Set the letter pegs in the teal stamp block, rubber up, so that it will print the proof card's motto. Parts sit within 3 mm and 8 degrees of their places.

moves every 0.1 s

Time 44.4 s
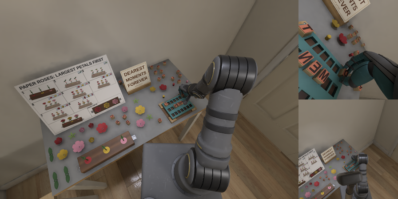C558 R551674370516598509455500589017t513524605i520553606m505554605e546561305 E501557

Rt500498500i500502500m500502500
R501499500t500498500i500503500m500502500
R501497501t500497500i500503500m500503500
R500490501i500504500m500504500
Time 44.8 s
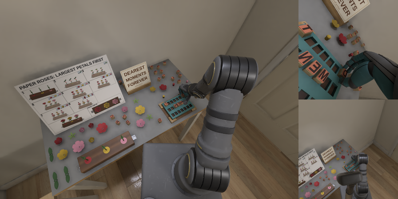C558 R551674370516598508455500589023t512521605i520557606m505557605e546561304 E501557

R498482500t500499500i500502500m500502500
R490472496499500501500t500497500i500504500m500504500
R479465491497502502500
R463460487497506503500
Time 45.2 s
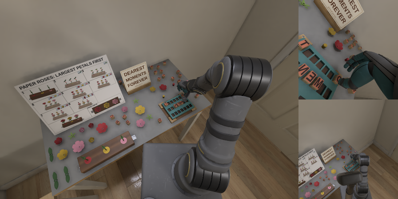C558 R546663368514599507456500590030t512519605i520561606m505561605e546556298 E501557

R454461484497512503500
R456471485498513502500
R465483487499513501500e478490477
R473492490499512500500e472495485
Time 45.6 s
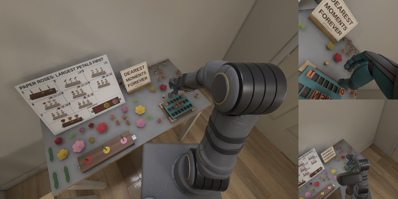C558 R532654363513599503471501596031t512518605i520561606m505561605e540549286 E501557

R475495491499511500500e468497487
R475495491500511500500e468498486
R471496491500511501500e466500486
R467498490500512501500
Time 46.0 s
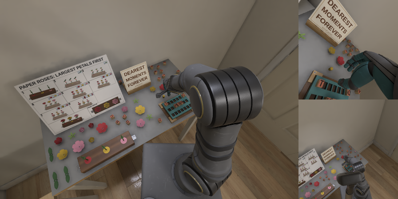C558 R522652360512599500485501599031t512518605i520561606m505561605e528548281 E501557

R463500490499513500500
R460502489499514500500
R451508485499515502500
R442514480498518503500
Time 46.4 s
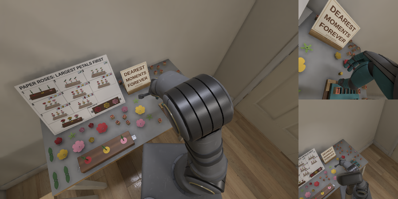C558 R506654355511599497503503600031t512518605i520561606m505561605e517549277 E501557

R438521475499520505500
R438524472500522505500
R440527471502523505500
R441529472503523504500
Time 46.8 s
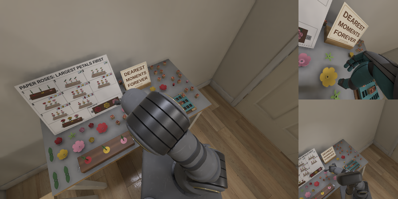C558 R484663345504600495530503595031t512518605i520561606m505561605e502556274 E501557

R444529474503522503500
R449526477504520503500
R459521481503516502500
R470516486503511501500
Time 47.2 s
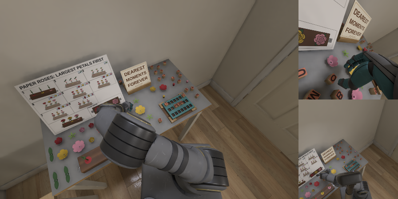C558 R466672337501600499552500586031t512518605i520561606m505561605e489568270 E501557

R484509493501506501500
hold
hold
R501499501
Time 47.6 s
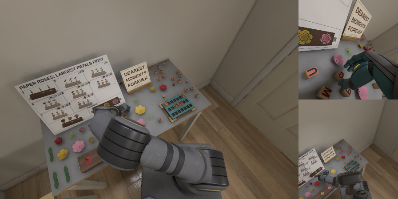C558 R463673336500600500555500584031t512518605i520561606m505561605e486571269 E501557

R501499501500500500500
R501501500
R501507501
R501513501t500504500i500496500m500496500
R501513501t500506500i500494500m500495500
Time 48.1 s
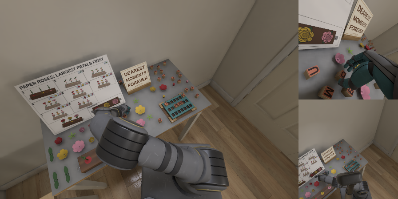C558 R463676336500600500555500584027t512520605i520559606m505559606e485572270 E501557

R501510500i500494500m500495500
R501505500t500505500i500494500m500494500
Rt500504500i500494500m500495500
Rt500499500i500494500m500494500
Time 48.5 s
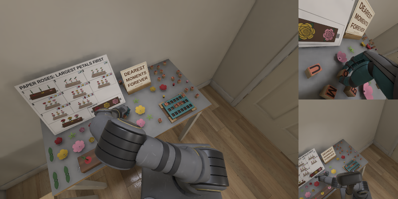C558 R463678336500600500555500584017t512524605i520553606m505554606e484574270 E501557

R501498500t501504499i499498499m500498499
R501491500t501511497i499497498m500497498
R503482502500499500500t502517495i499496498m500496497
R512473509500494500500t501515495i499494498
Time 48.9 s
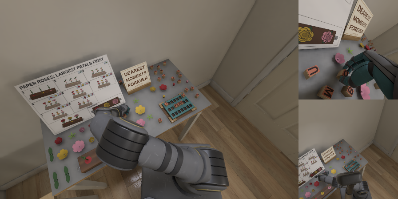C558 R464674336500600500554500584016t513525604i520553605m505554605e485572269 E501557

R525469517500489500500t501514496i499492498m500494498
R540469524499484500500t501513496
R551473528500482500500m500493497
R559483529500481501500
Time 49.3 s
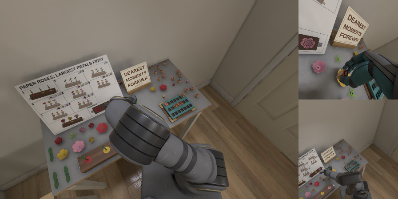C558 R478664345500600500537500593015t513525604i520553606m506553605e495562271 E501557

R563491529501482502500
R566496527500482502500
R566495526499481503500
R567493524498479503500
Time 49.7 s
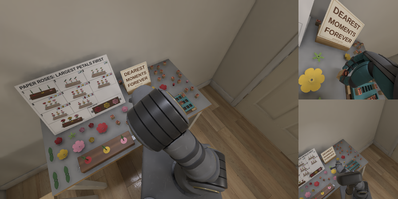C558 R501662354497600499514501599015t513525604i520553606m506553605e502557275 E501557

R567491522498477503500
R567492519499476504500e542492533
R567495516500474505500e532500534
R567500511502473506500e522511539
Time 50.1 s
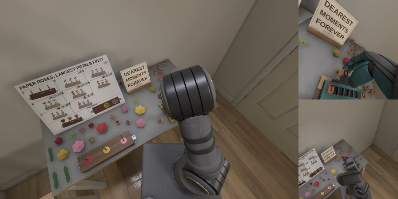C558 R524660361493600497483502598015t513525604i520553606m506553605e516553287 E501557

R566505506504472507500
R563509501507475509500
R557513496508480509500
R546514493508487508500
